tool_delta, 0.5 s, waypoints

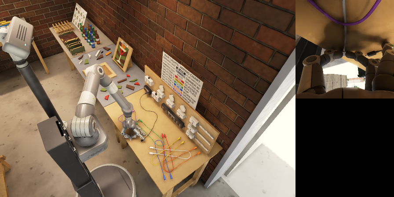R -143 1428 847, 8 89 -45, 100 -10 -1, 6, tips 0 -17 158, 30 112 167, 0 12 160, -30 111 168. Base. Camera 2280, 0 74 67, 100 0 0

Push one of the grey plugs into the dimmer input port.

R491501482500500500494t500517490i500489507m500475484r500495503 B500500500
